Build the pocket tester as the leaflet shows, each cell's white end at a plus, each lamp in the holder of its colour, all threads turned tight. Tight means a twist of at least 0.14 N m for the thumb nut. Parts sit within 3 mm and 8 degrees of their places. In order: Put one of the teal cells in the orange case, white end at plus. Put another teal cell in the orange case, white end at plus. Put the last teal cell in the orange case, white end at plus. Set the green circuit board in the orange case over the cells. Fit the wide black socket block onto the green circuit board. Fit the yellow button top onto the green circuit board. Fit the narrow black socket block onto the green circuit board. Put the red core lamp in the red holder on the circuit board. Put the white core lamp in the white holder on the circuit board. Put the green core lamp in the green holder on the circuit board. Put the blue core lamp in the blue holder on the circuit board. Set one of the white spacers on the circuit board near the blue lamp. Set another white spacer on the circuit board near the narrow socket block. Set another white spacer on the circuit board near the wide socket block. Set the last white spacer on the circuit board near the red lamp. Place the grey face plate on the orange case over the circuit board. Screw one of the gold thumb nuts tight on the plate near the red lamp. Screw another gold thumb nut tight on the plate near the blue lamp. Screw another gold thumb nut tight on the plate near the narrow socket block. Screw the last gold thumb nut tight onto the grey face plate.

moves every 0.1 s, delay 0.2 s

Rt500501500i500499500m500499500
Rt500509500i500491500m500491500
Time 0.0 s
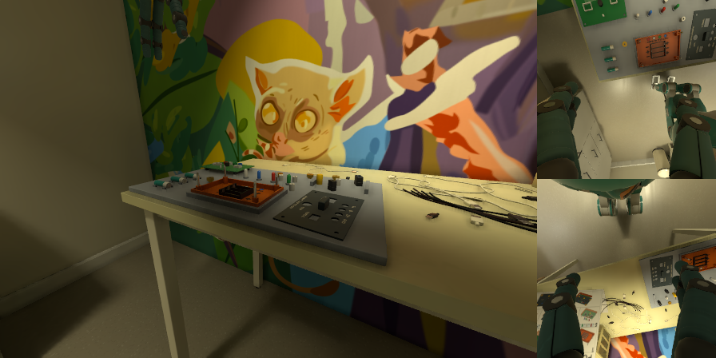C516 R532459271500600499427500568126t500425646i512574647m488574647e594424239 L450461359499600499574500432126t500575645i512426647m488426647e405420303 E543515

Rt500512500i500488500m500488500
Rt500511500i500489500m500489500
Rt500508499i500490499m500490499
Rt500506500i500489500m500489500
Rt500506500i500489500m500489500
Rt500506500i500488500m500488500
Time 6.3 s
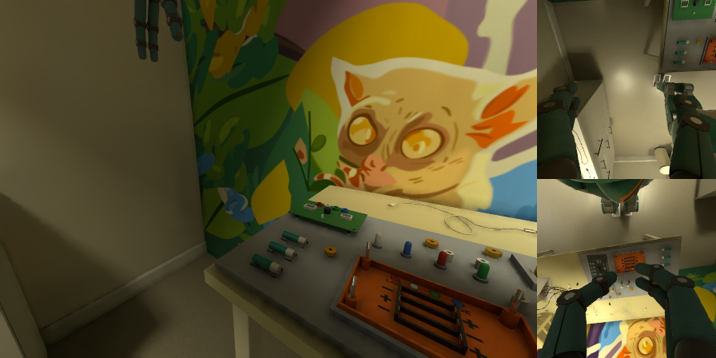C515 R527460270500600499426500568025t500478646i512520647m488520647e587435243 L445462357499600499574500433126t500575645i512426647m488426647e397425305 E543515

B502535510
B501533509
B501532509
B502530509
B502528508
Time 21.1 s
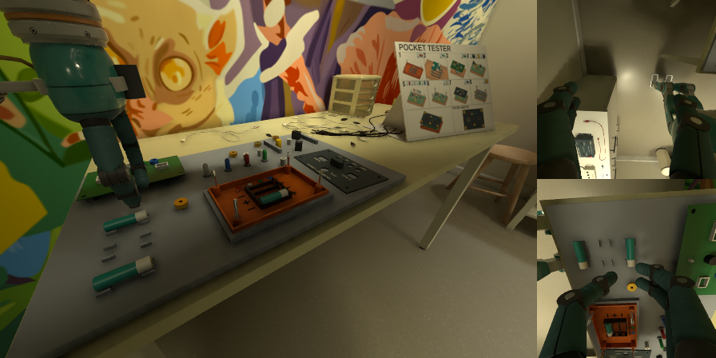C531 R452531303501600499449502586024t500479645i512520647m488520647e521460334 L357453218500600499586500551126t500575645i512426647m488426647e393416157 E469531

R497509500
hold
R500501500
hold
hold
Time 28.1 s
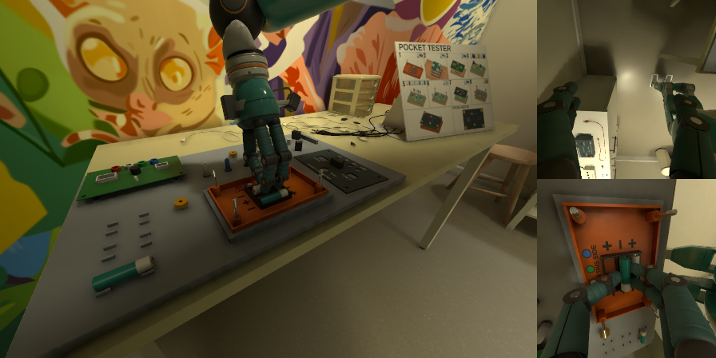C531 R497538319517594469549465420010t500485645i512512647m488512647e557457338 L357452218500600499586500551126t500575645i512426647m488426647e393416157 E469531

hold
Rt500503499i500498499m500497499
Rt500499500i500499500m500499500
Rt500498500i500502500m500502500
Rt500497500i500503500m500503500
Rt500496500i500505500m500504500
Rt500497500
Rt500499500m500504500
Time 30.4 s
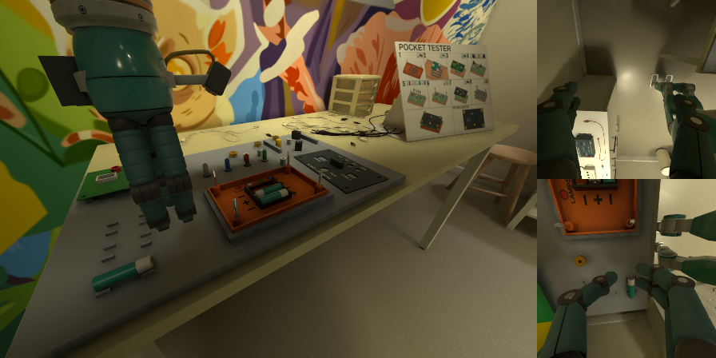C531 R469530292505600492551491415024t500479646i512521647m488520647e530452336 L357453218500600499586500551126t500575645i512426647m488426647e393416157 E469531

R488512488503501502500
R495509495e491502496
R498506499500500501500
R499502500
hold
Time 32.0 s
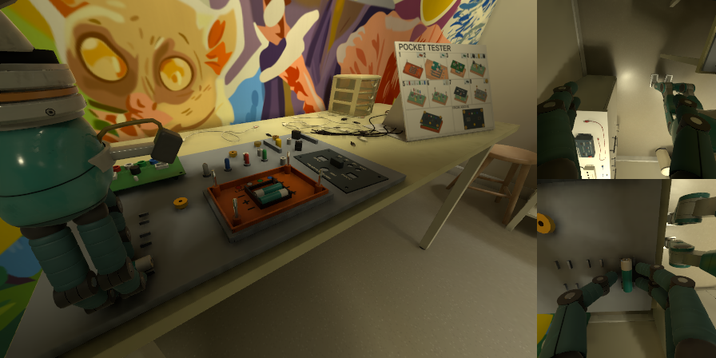C531 R460541284501600500551499414023t500479646i512520647m488519647e513459331 L357452218500600499586500551126t500575645i512426647m488426647e393416157 E469531

Rt500505500i500494500m500494500
Rt500505500i500494500m500494500
Rt500505500i500493499m500493499
Rt500501500i500498499m500492499
Ri500499499
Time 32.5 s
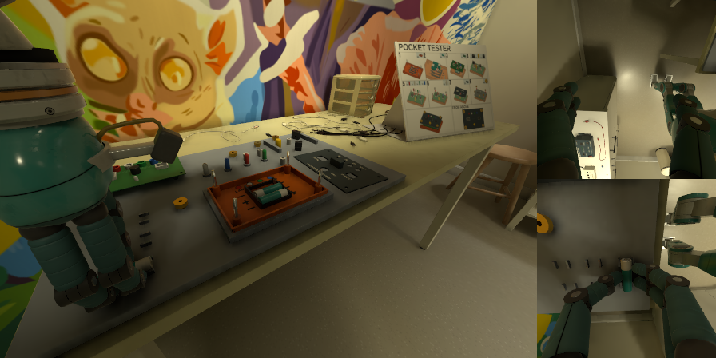C531 R462546282501600499552499414013t500486646i512516648m488517648e514464329 L358458216500600499586500551126t500575645i512426647m488426647e394421155 E469531

Rt500503499i500496499m500496499
Rt500507497i500493498m500495498
Rt500508497m500494497
hold
Rt500506498
R499501501
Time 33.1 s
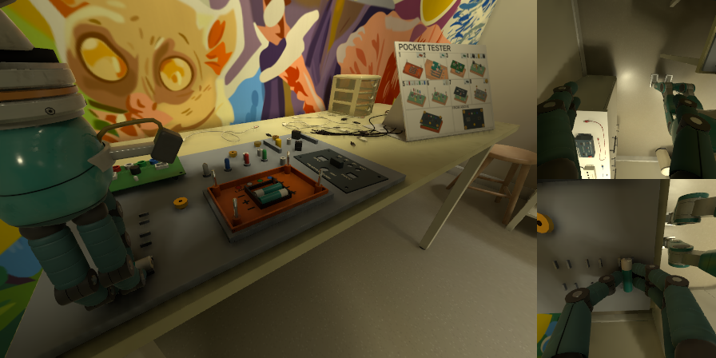C531 R462546282501600499552499414010t500488645i512515647m488515647e514464329 L358458216500600499586500551126t500575645i512426647m488426647e394421155 E469531

R499500501
R499499501
R500497502
R501492502
R503487504499500500500
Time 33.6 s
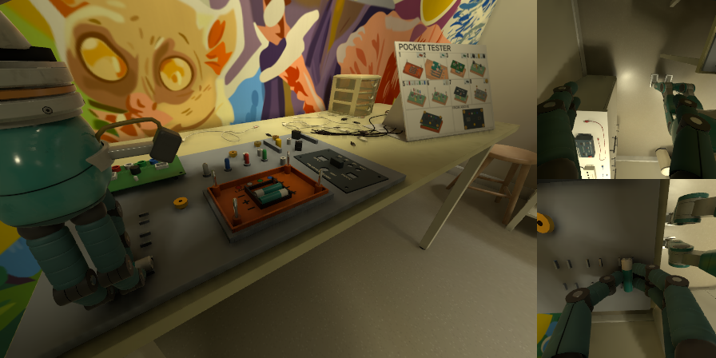C531 R461546282501600500551499414010t500488645i512515647m488515647e514464329 L358458216500600499586500551126t500575645i512426647m488426647e395421155 E469531

R510480512497500498500t500507497i500493497m500494498
R518476522496500497500
R527480533493500496500
R535486542491500494500
R539494547490500493500
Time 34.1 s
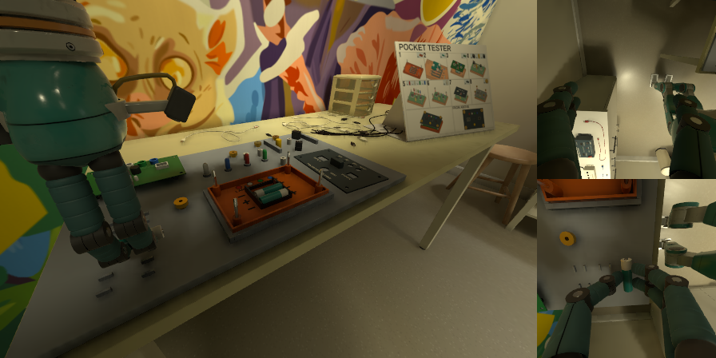C531 R465532289503600496551495414009t500488645i512514647m488515647e521453334 L357452218501600499586500551126t500575645i512426647m488426647e393416157 E469531

R539500547490500494500e549499506
R537506545491500494500e541501503
R534510541491500494500e532505501
R527512531493500495500
R518510521496499497500
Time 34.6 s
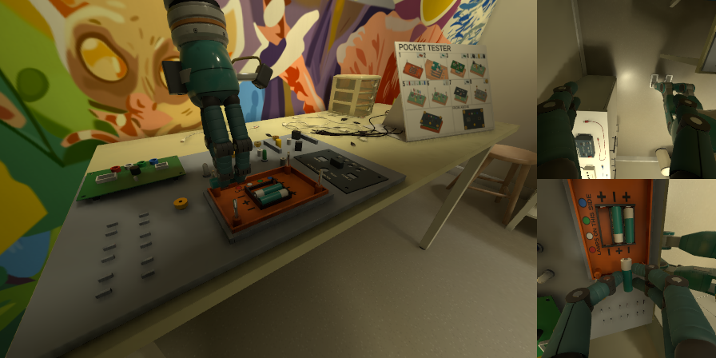C531 R486529313513597478549474417009t500488645i512514647m488514647e548452339 L357452218500600499586500551126t500575645i512426647m488426647e393416157 E469531

R509509512
R504507506500500499500
hold
R500501500
hold
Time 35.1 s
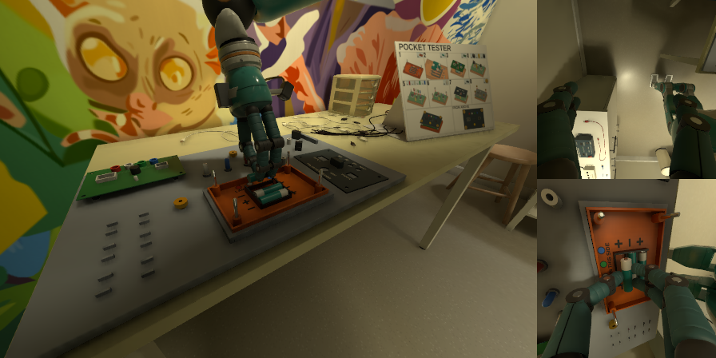C531 R495535323518594470548465420009t500488645i512514647m488514647e555455339 L357452218500600499586500551126t500575645i512426647m488426647e393416157 E469531

hold
R499502500500502500500
R498505500499503500500
R499505500
R500504500
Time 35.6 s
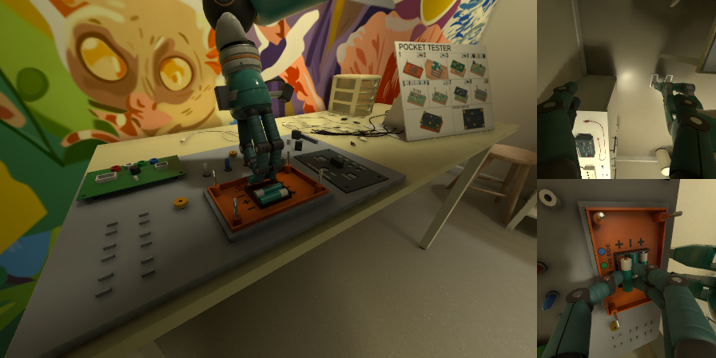C531 R494536323518594470546465419009t500488645i512514647m488514647e554456339 L357452218500600499586500551126t500575645i512426647m488426647e393416157 E469531

R500504500
R500504500
hold
R500501500
hold
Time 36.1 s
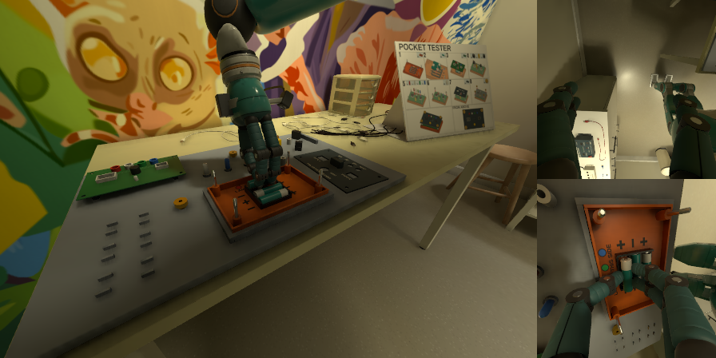C531 R494538323518593469546465419009t500488645i512514647m488514647e554457339 L357452218500600499586500551126t500575645i512426647m488426647e393416157 E469531

hold
Rt500505498i500495498m500496499
Rt500502500i500498500m500499500
Rt500499500i500501500m500501500
Rt500498500i500502500m500502500
Rt500496500i500503500m500503500
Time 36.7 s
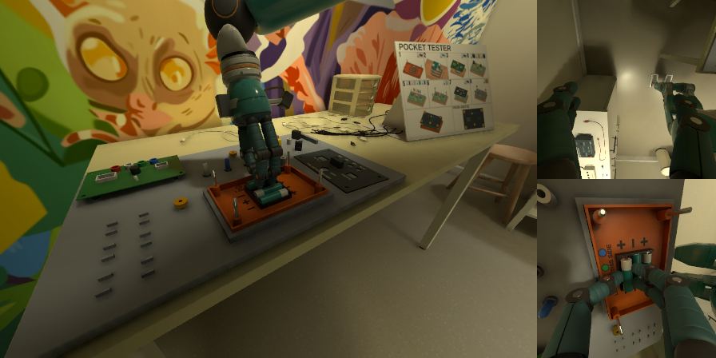C531 R494538323518594469546465419010t500488645i512514647m488515647e554457339 L357452218500600499586500551126t500575645i512426647m488426647e393416157 E469531

Rt500496500i500503500m500504500
Rt500496500i500502500m500501500
Rt500498500
Rt500498500
R499497500
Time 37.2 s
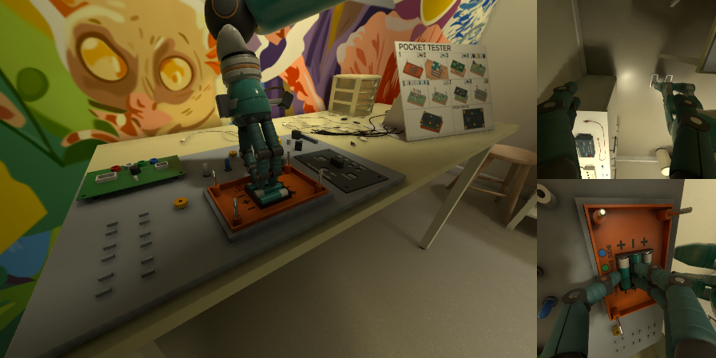C531 R494538323518594469546465419019t500483646i512518647m488518647e554457339 L357452218500600499586500551126t500575645i512426647m488426647e393416157 E469531

R498492500500499500500
R495487501500496501500
R490484502499492502500t500498500i500501500m500501500
R478483503498484503500
R467484504498476505500t500499500
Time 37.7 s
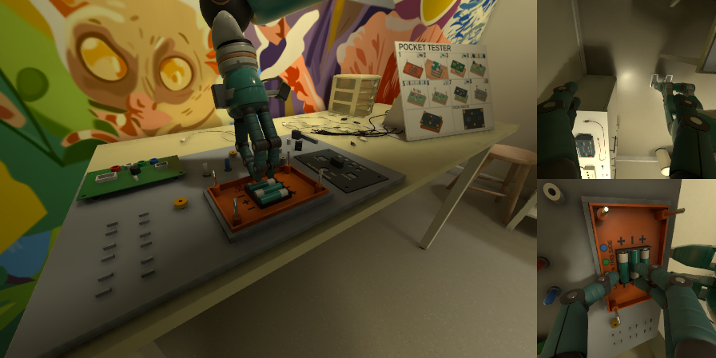C531 R492533324518594470552465422020t500481646i512518647m488518647e552455339 L357452218500600499586500551126t500575645i512426647m488426647e393416157 E469531

R460488505499471506500
R459492506499469507500
R458495506500468508500e460500493
R457499506501468509500
R457501505501468509500
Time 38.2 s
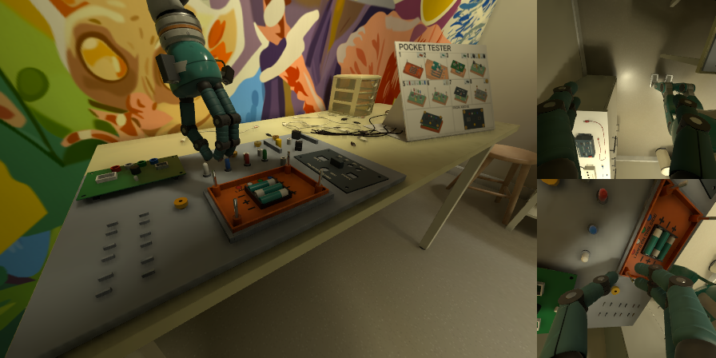C531 R473527327521595476585471456022t500480646i512519647m488519647e536456338 L357452218500600499586500551126t500575645i512426647m488426647e393416157 E469531

R458503505502468509500
R458504506503469510500
R459505506504469511500
R461507505504471511500
R465509505504474510500
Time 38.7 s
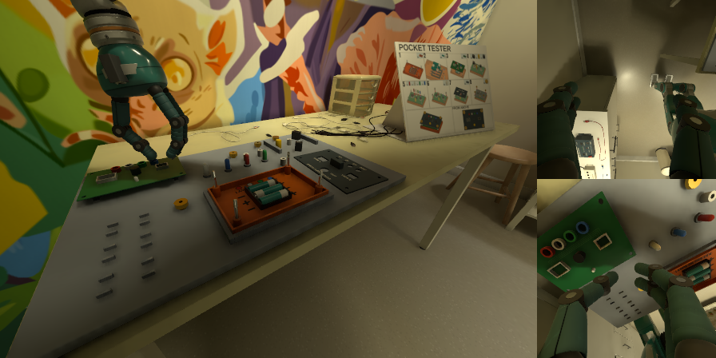C531 R447529331512599492598490519022t500480646i512519647m488519647e513459331 L357453218500600499586500551126t500575645i512426647m488426647e393416157 E469531

R474510504504480508500
R483508503503487505500
R490506502502493503500
R495506500501497502500
R499504500500499501500
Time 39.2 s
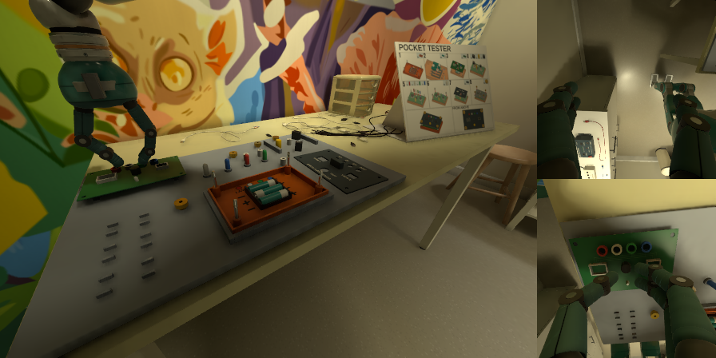C531 R434534333502600499587499550022t500480646i512519647m488519647e506462327 L357453218500600499586500551126t500575645i512426647m488426647e393416157 E469531

R500501500
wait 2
R501501500
R501504501
R501506501
R500507500
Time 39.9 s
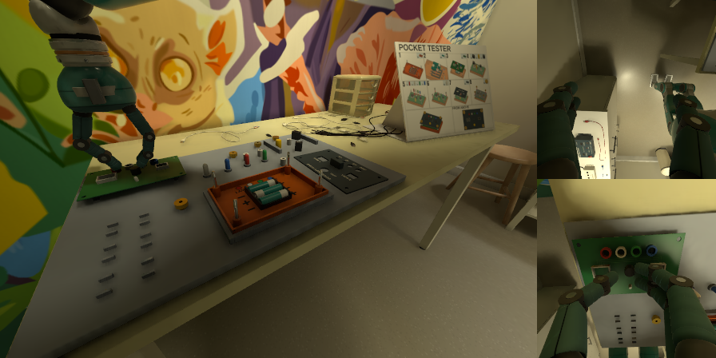C531 R434535333501600499586500551022t500480646i512519647m488519647e506463327 L357453218500600499586500551126t500575645i512426647m488426647e393416157 E469531

R500506500
R500505500
R500503500
R500502499t500504500i500495500m500495500
Rt500505500i500494500m500494500
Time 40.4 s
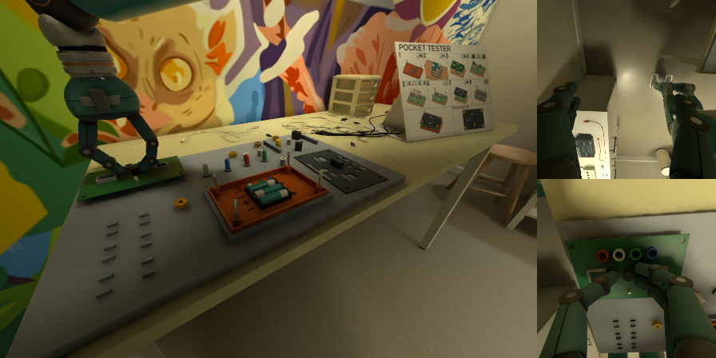C531 R434538333501600499586500551022t500480646i512519647m488519647e506465326 L357453218500600499586500551126t500575645i512426647m488426647e393416157 E469531

Rt500505500
Rt500505500i500494500m500494500
Rt500505500i500494500m500494500
Rt500505500i500494500m500494500
Rt500503499i500497499m500497499
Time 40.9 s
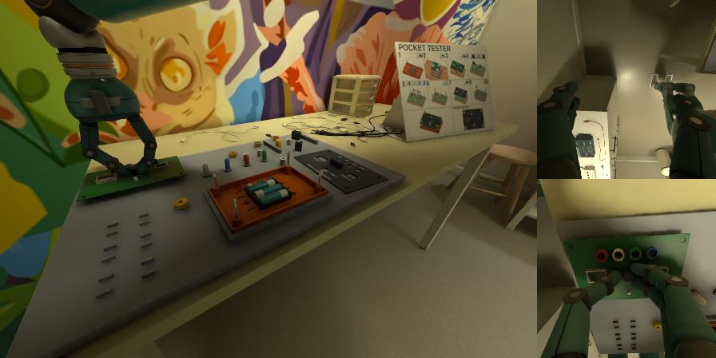C531 R434538333501600500586500551010t500486646i512513647m488513647e506465326 L357453218500600499586500551126t500575645i512426647m488426647e393416157 E469531

Rt500509496i500493497m500494497
Rt500514492i500489494m500489494
Rt500516492i500487494m500488494
Rm500488495
R500499500i500487495m500489496
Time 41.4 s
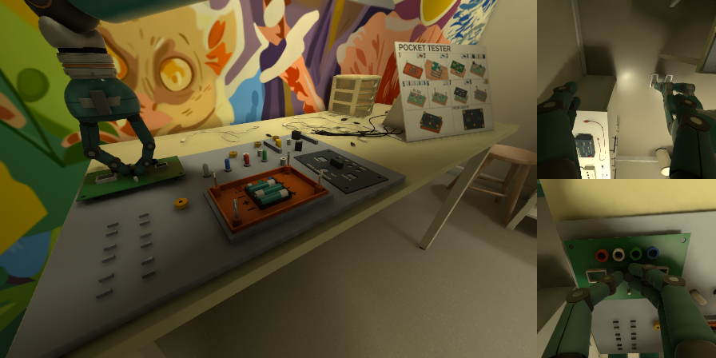C531 R434538333501600499586500551004t500489645i512510646m488509646e506465326 L357453218500600499586500551126t500575645i512426647m488426647e393416157 E469531

R500497500
R501492500
R505487499
R515482497
R526479494
R540479491
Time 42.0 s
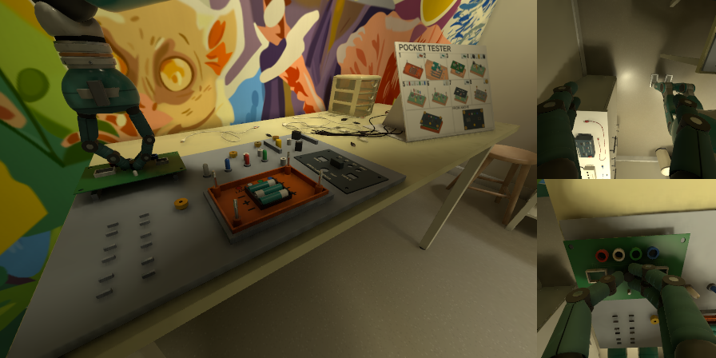C531 R436534333501600500586500551004t500489645i512510646m488509646e508463327 L357453218501600499586500551126t500575645i512426647m488426647e393416157 E469531

R551482489
R556486488e553483516
R558490487
R559493486
R558496487
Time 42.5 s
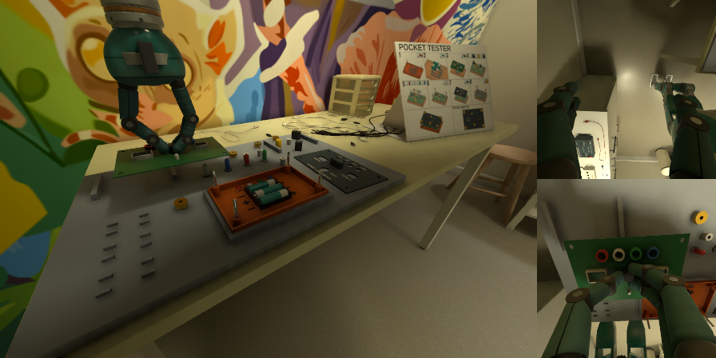C531 R461524327500600500586500551004t500489645i512510646m488509646e531454337 L357453218501600499586500551126t500575645i512426647m488426647e393416157 E469531

R556500487
R551503488
R539504491
R526506494
R514506497
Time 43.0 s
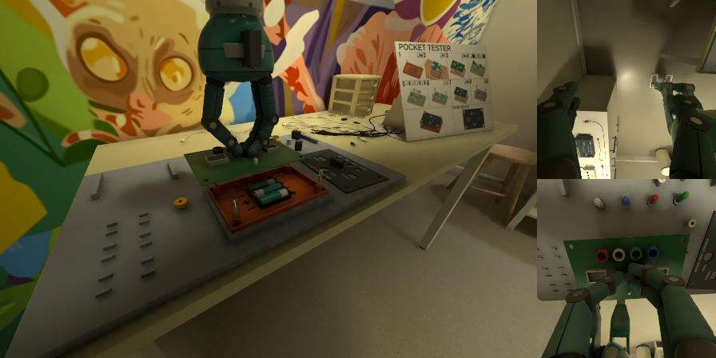C531 R491523320500600500586500551004t500489645i512510646m488509646e559450338 L357452218501600499586500551126t500575645i512426647m488426647e393416157 E469531

R507506499
hold
hold
hold
R500502500501499499500
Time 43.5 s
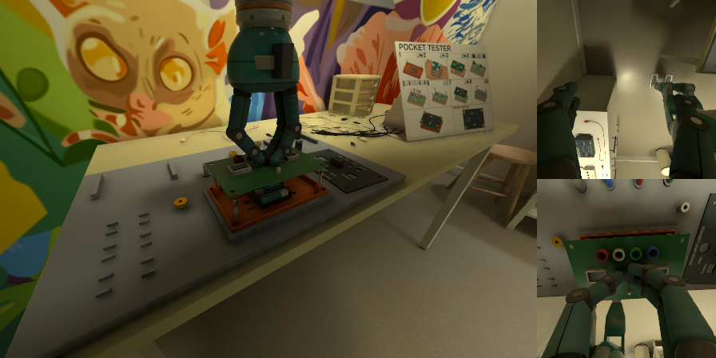C531 R497526318501600499586500551004t500489645i512510646m488509646e567450336 L357452218500600499586500551126t500575645i512426647m488426647e393416157 E469531

R501503500
R501503500500500499500
R500503500
R500504500
R500504500
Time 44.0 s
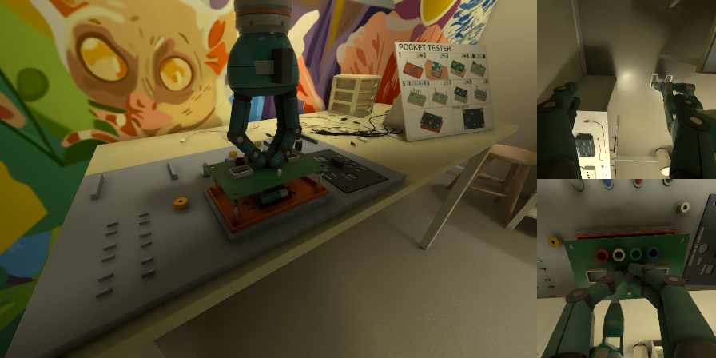C531 R497527318502600500586498551004t500489645i512510646m488509646e566451337 L357452218500600499586500551126t500575645i512426647m488426647e393416157 E469531

R500504500
R500503500e498498500
R500502500
hold
hold
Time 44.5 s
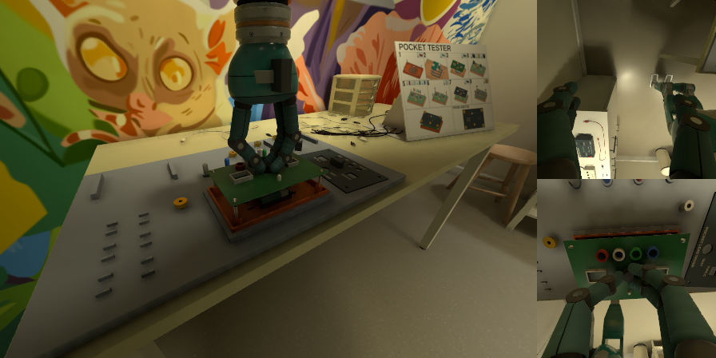C531 R497529318502600500586498551004t500489645i512510646m488509646e565451337 L357452218501600499586500551126t500575645i512426647m488426647e393416157 E469531

hold
R500502500
R500505500
R500507499
R500508499
R500509500
R500508501
